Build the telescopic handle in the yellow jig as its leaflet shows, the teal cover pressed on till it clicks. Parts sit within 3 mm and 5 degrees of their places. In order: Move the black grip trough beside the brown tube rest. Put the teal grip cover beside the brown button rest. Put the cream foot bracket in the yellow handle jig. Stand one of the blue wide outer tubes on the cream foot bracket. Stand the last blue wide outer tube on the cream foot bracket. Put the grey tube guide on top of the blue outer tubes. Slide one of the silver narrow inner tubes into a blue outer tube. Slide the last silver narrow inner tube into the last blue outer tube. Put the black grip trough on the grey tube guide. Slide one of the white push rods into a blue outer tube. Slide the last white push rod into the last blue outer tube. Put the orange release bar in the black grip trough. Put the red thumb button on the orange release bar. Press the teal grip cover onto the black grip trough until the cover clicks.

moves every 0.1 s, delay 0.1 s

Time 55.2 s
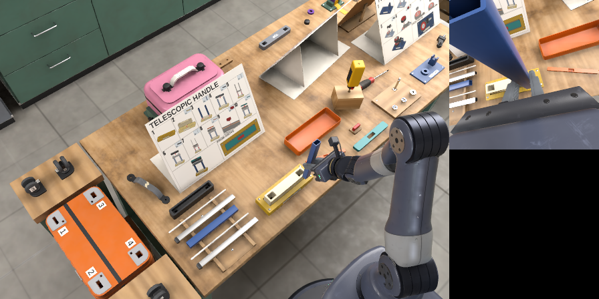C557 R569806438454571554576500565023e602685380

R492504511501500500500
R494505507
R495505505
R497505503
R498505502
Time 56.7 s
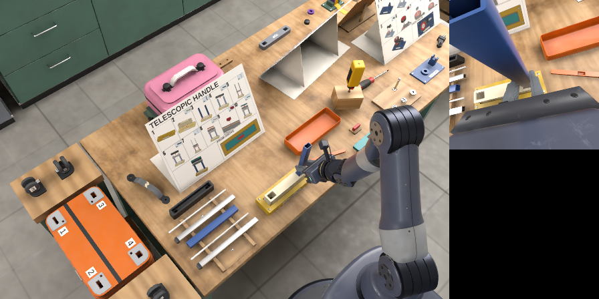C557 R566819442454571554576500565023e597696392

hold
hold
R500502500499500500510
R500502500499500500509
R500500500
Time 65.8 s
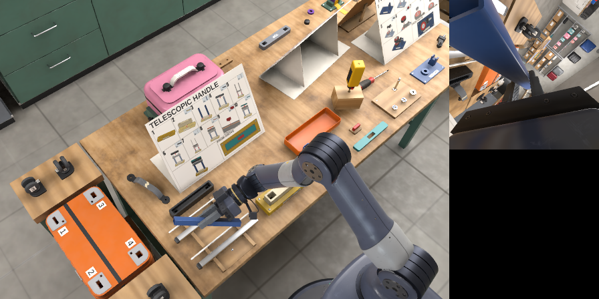C557 R479797380416529454522440423023e559706380

R500472510477516502500
R502474514477517502500
R503475516477517503500
R504477518477516503500
R506480520477516502500
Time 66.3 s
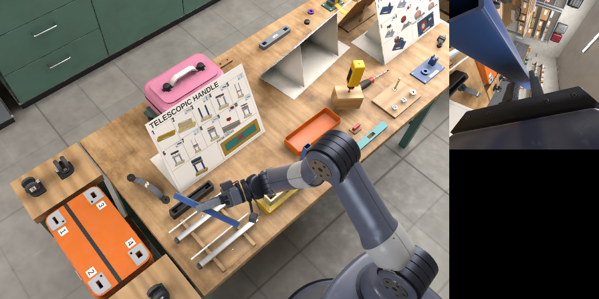C557 R479782389403508476504410456023e562702378

R509482522478516502500
R511485523478516502500
R512488524477516502500
R514491524477517502500
R516494524477517502500
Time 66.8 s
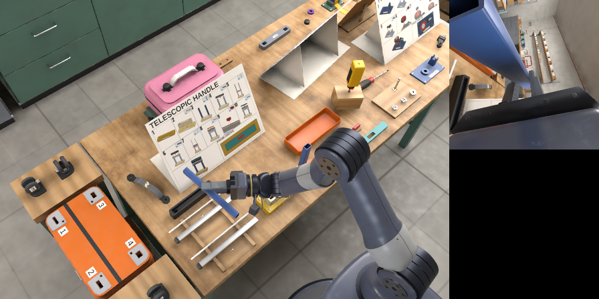C557 R484775400400501502499400493023e566697376

R518497523478516502500
R520500523478516502500
R522502522477517502500
R524504521477517502500
R526507520477516501500
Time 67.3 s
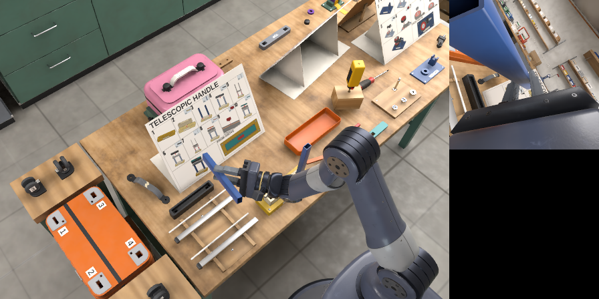C557 R495775413405505532507407535023e570693374

R527510518477516501500
R529513515477517502500
R530514512477517502500
R531516510477517502500
R532517507477516501500
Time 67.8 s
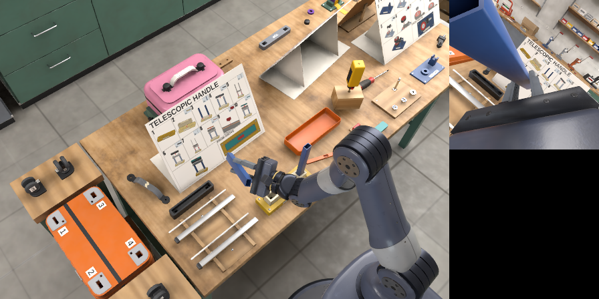C557 R511783422420523556529433569023e575689371

R532519503477516501500
R533520500478516502500
R533521497478516502500
R533521493477516501500
R532521489477517501500
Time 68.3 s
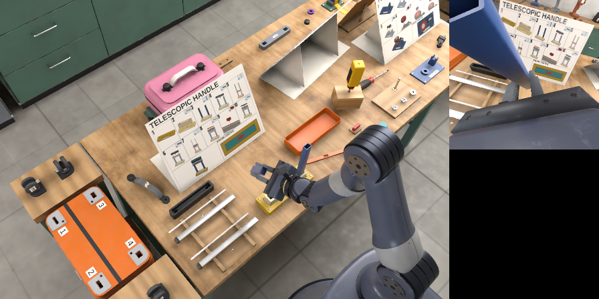C557 R527793422435544562551464578023e579686369

R532521486477517502500
R530520485478515502500
R526517484481513501500
R520512486485511500500
R514507490490508500500
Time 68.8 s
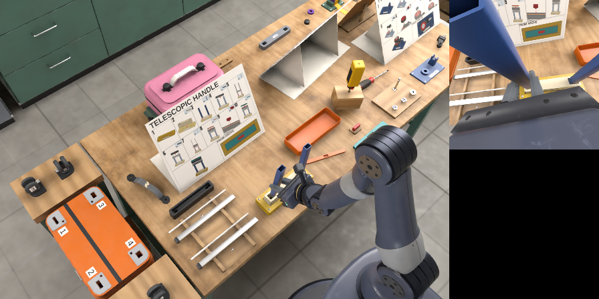C557 R542804414451566556572495569023e583683366

R508504494494504501500
hold
R501500500
hold
hold
R499500502
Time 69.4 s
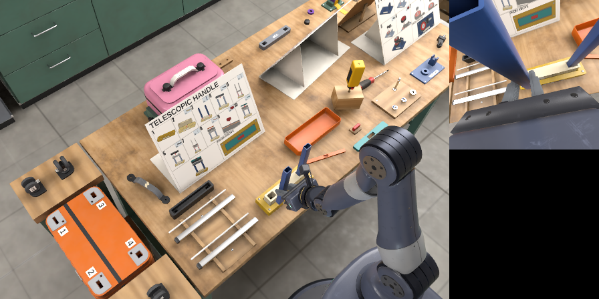C557 R545805412453570554576501565023e584682366

R497501504
R494502508500500499500
R492502510
R491503511
R492504510
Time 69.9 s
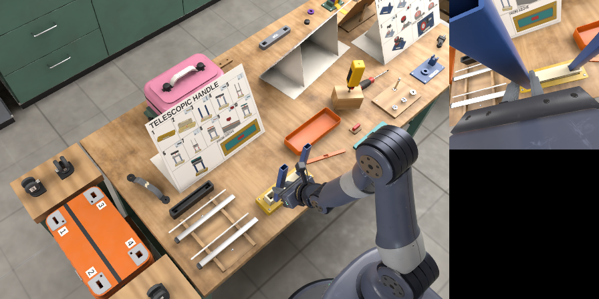C557 R542807416454571554576500565023e582684368

R494505508
R496504506
R498504504
R499505502
R499505501
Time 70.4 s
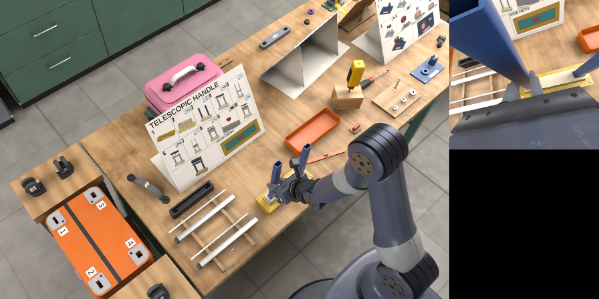C557 R539809419454571554576500565023e579687372

R500506501
R501508500
R501509500
R501511499
R501512499
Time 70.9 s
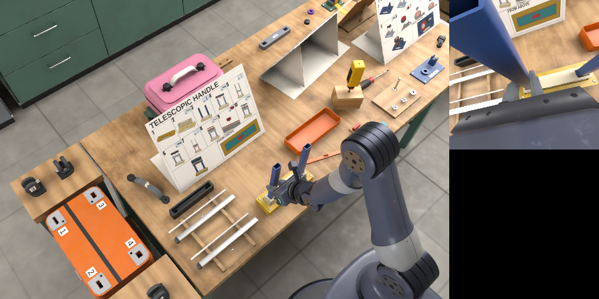C557 R539814420454571554576500565023e576691376

R501511499
R501509500
R501507500
R501504499
R501502499
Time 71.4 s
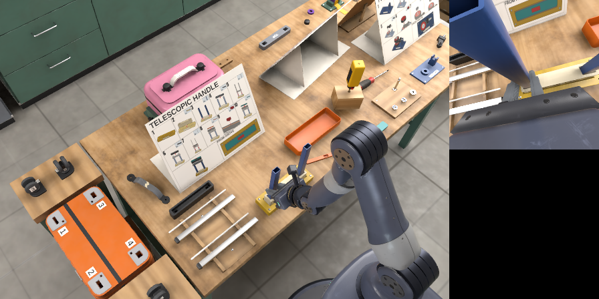C557 R539819420454571554576500565023e573695379

hold
hold
R501502500500500499533
hold
hold
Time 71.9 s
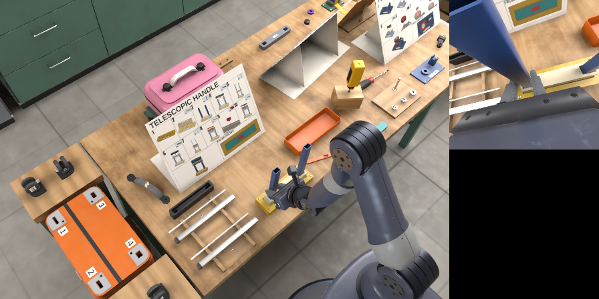C557 R539820420454571554576499565037e573695379

hold
hold
hold
R502497498
R504494496
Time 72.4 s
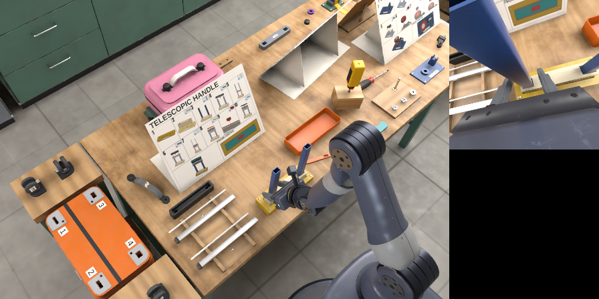C557 R539819419454571554576499565056e573695379

R507489492
R510483488500500501500
R512477485499500502500
R513472484498500503500
R511470484497499506500
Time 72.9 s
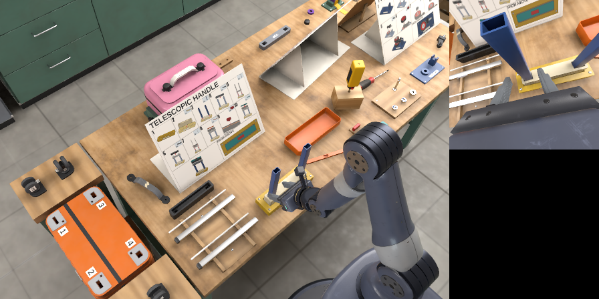C557 R544809413453570553576502565056e581686370

R508469486496498508500
R505469490495497509500
R502469494495497509500
R501470497496496508500
R500471501497496505500
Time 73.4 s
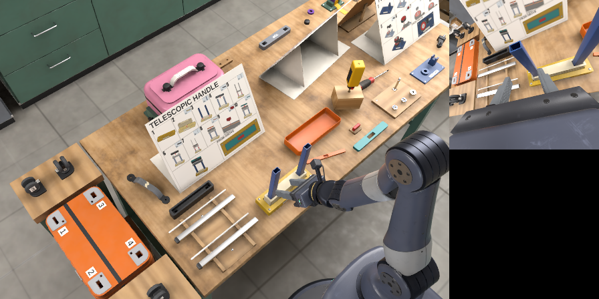C557 R547793408440566545571519568056e597675357

R501473505498496503500
R501476508498497501500
R502477512499498499500
R504479515500498497500
R506480519501499495500
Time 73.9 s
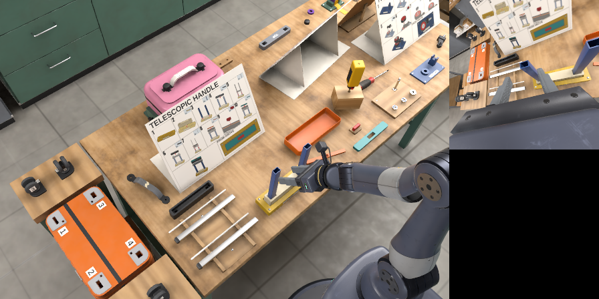C557 R548778414438567540567519571056e605672346

R507480524502501494500
R508480528503503494500
R510479532504504493500
R511479532505505493500
R511480531505505494500
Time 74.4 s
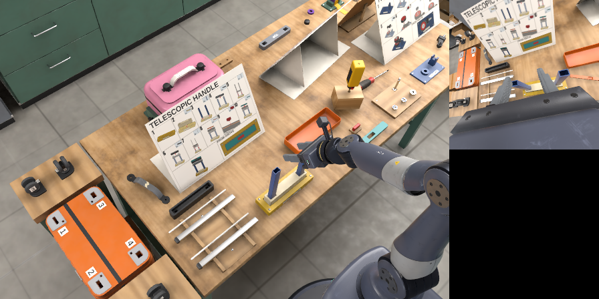C557 R553767430449571549573506568056e608671343

R510483526505504495500
R507488518504503496500
R504493510502503498500
hold
hold
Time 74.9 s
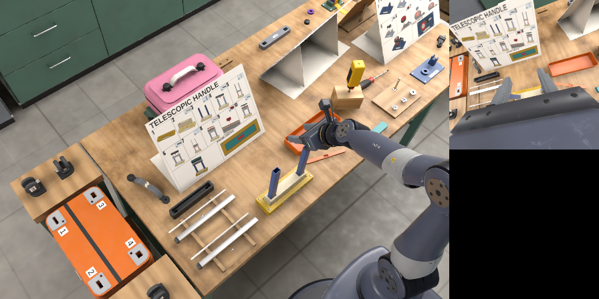C557 R555762437455570555577500564056e608671343

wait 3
R500500500
hold
hold
R500500499
hold
hold
R501500500 B502496501
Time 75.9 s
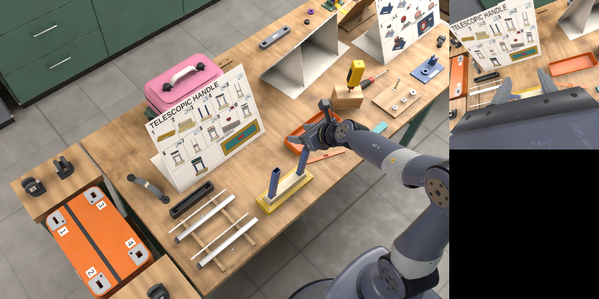C557 R555763437455570555577500564056e608671343

B507489502
B512481504
B516474506
B521467507
B525462508
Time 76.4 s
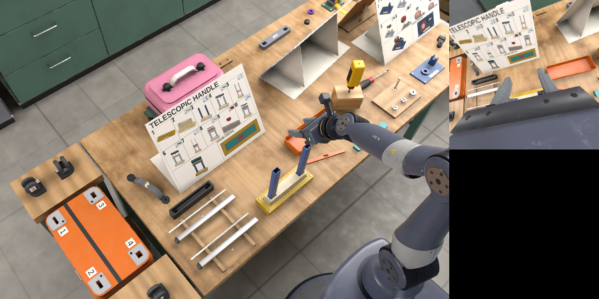C557 R557763446454570554576500565056e611671356

B528456509
B531451510
B534447512
B536444513
B537442513
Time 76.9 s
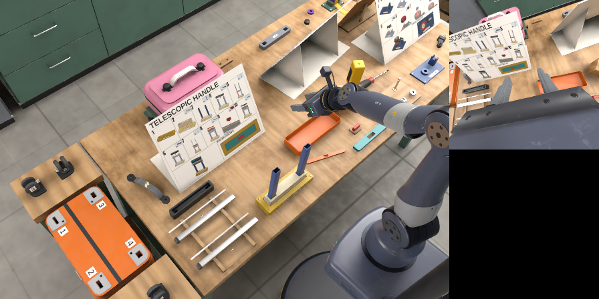C557 R560763473452570552573500568056e618671386

B537441512
B537441512
B536443512
B535445512
B534447512
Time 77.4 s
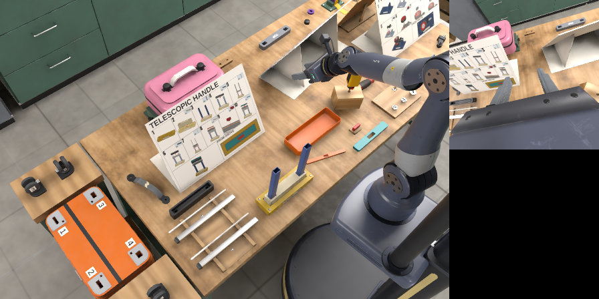C557 R564763507449570550570500572056e626671422

B530453510
B527458509
B524463508
B519469507
B515476505
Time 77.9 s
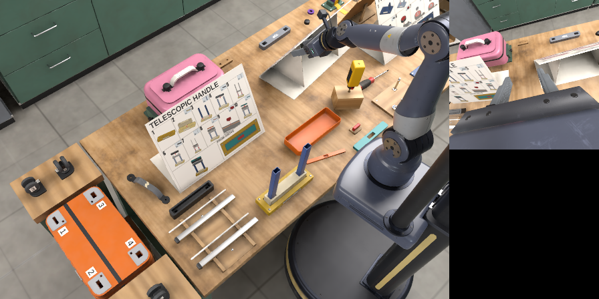C557 R565763532448571548567500574056e630671447

B510484503
B506491502
B505497501
B514498500
B529496500
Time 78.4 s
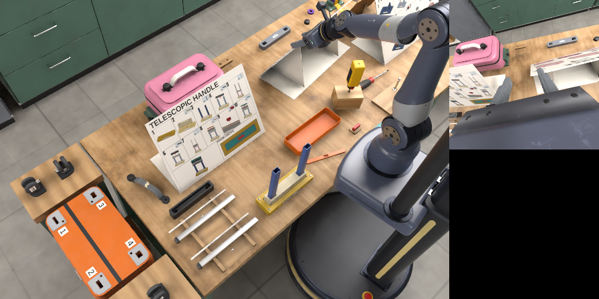C557 R564762539447570548566500575056e629671454

B543494501
B552493501
B555493500
B554493500
B547494501
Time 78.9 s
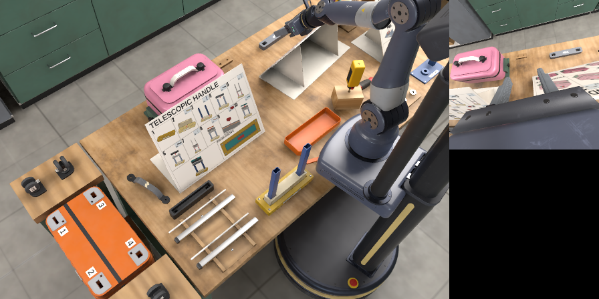C557 R547763558447570547566500575056e611671475

B537495501
B523497500
hold
hold
hold
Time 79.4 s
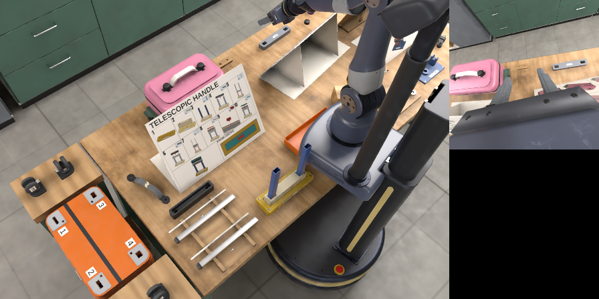C557 R538763568447571547566500575056e604671482

hold
R499500508500502502500
R500499515501506504500
R501500528502510505500
R503501540504514506500
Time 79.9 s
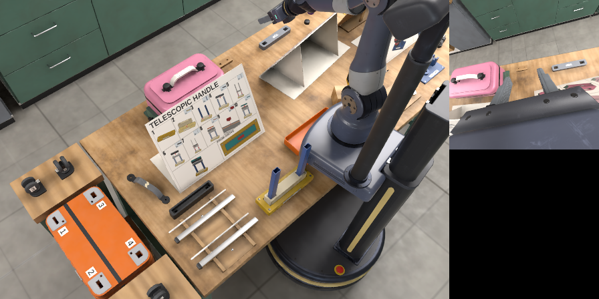C557 R538763572447568551571502571056e602672486

R510504551505519506500
R515505553506520505500
R513504539504514503500
R508502521503508501500
R505500511503505500500
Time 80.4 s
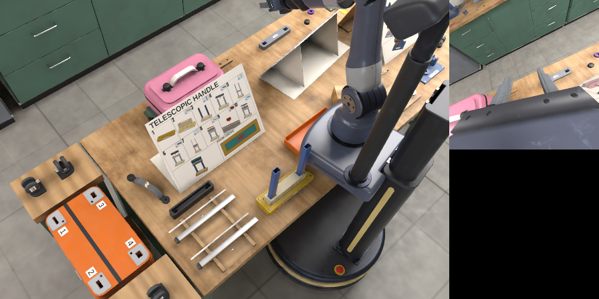C557 R542765595459560569587504549056e596676499

R505501509502504500500
R506501510501504500500
R506501511501504500500
R506501510501504500500
R505501510501505499500
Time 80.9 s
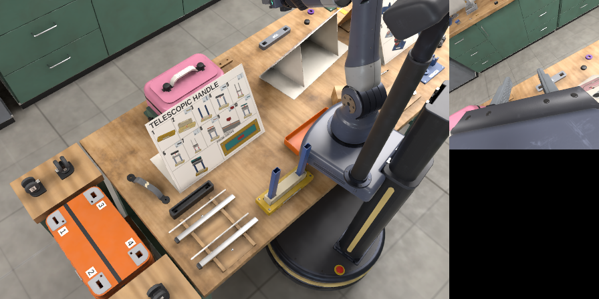C557 R545766602465557574591503541056e595677502

R505501510501505499500
R505501510500504499500
R509502515501506500500
R519506529502514500500
R529511540502521500500
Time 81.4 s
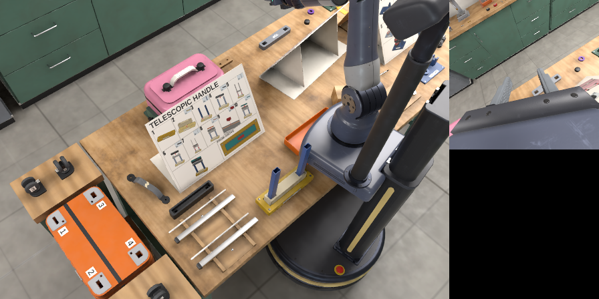C557 R551767611476555580596501528056e592680508

R535516540501525501500
R536519534499526502500
R535523525496526502500
R534527518493526503500
R530530512491525503500
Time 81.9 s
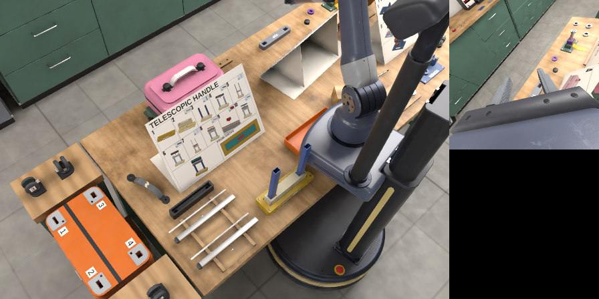C557 R567777627510559580599504485056e587690523

R526533507489523503500
R519536501487522504500
R513537496486521506500
R505538493484518507500
R498539491482516509500
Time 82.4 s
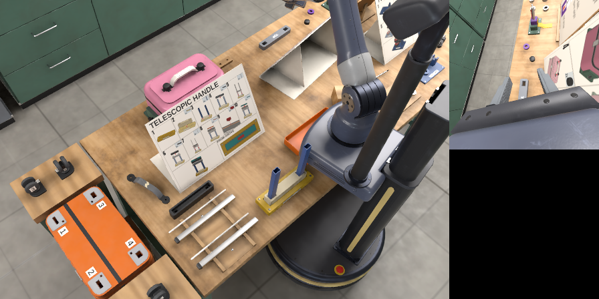C557 R578797629533577555584503445056e584703536

R489538489481514511500
R480536489481512513500
R472533491481509516500
R467528492482507517500
R466522494484504517500
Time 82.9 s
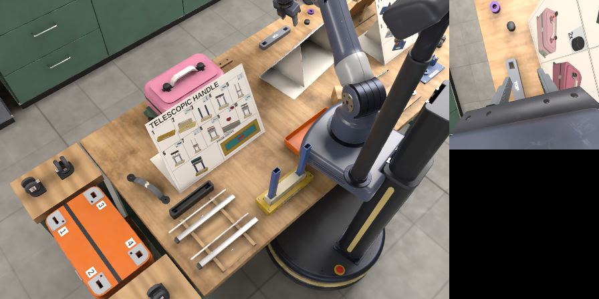C557 R567816624520597517569498428056e581720547

R470515497488502515500
R478509498493501511500
R486504499496500507500
R493501499
hold
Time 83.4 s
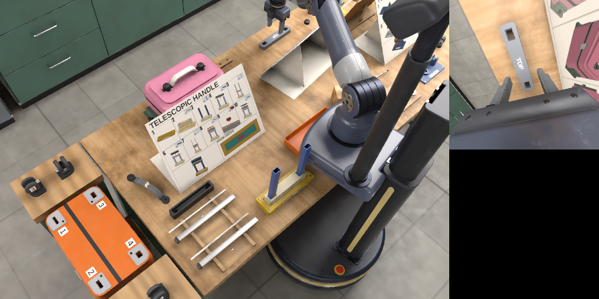C557 R555823623501600500568499427056e581730551

R500499499500500501500
hold
hold
hold
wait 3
R502502500
